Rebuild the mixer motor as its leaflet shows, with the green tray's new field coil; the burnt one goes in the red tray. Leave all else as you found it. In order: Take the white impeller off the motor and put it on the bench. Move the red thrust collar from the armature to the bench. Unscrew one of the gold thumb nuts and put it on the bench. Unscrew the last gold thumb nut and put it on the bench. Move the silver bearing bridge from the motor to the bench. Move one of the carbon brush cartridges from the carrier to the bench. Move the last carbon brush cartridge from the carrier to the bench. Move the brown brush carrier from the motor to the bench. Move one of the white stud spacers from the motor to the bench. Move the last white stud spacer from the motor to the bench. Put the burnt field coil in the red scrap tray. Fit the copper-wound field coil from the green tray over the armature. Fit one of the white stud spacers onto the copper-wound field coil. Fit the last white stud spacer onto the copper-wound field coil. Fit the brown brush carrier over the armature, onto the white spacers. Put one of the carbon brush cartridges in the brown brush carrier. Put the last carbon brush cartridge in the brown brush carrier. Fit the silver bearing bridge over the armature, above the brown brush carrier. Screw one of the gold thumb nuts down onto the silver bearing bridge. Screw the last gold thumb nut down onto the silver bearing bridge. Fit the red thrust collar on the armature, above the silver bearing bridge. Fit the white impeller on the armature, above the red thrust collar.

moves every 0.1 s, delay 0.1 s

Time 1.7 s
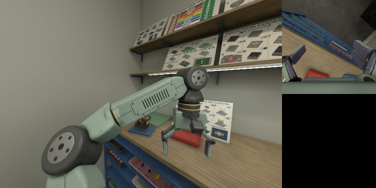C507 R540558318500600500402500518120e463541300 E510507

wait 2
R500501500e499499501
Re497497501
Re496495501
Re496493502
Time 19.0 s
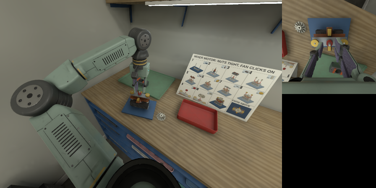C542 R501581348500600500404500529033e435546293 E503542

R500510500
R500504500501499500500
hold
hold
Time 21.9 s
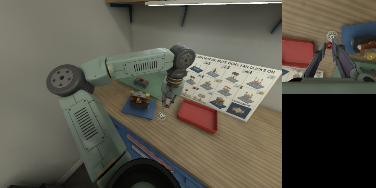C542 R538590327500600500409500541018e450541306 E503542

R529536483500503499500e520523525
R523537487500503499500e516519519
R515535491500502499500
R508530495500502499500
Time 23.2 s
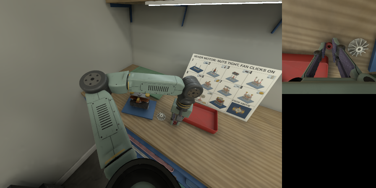C542 R551615319500600500411500546017e461553319 E503542

hold
hold
hold
hold
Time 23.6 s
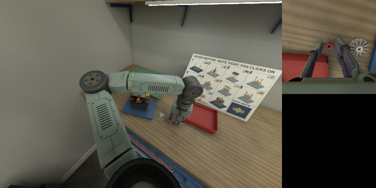C542 R551615319500600500411500546036e461553319 E503542

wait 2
R500497500
R500491500
R498480501
R495467503
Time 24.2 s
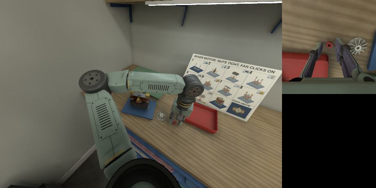C542 R551612319500600500411500546036e461552319 E503542

R489458506
R481456509
R474460514
R467465518
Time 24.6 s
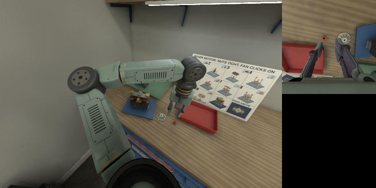C542 R545595322501600501411500546036e457547314 E503542

R463470520
R460475521
R457479523e478502481
R456483524e479499479
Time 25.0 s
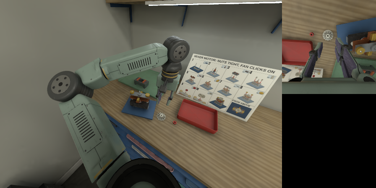C542 R529582331501600500411501546036e447546306 E503542

R455486524e481490474
R455489524500500501500e482492475
R455492524e485500482
R456495524
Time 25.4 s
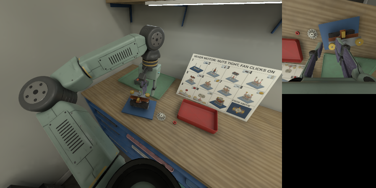C542 R510577341501600500411501546036e438545296 E503542

R461498521
R467501517
R474503514e494501492
R482505510e496492489
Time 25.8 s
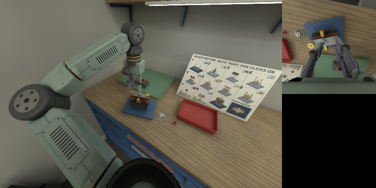C542 R494576350501600500411501546036e433548292 E503542

R489505506e498490490
R494504503e499494494
R499503501
hold
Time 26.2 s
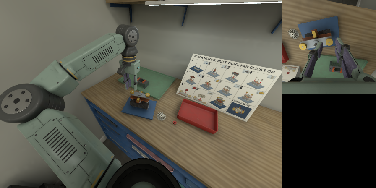C542 R490578352500600500411500546036e432545288 E503542

hold
hold
R500506500500504500500
R500512500500506500500
R500513500500506500500
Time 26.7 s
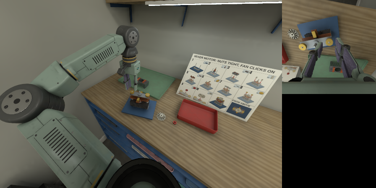C542 R490579352500600500412500548036e432546289 E503542

R500511500500506500500
R500508500500504500500
R500504500500502500500
R500502500
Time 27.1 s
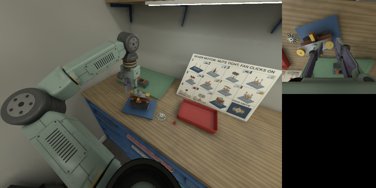C542 R490584352500600500416500555036e431550289 E503542

hold
hold
hold
R500499500500499500477
R500499500500494500500
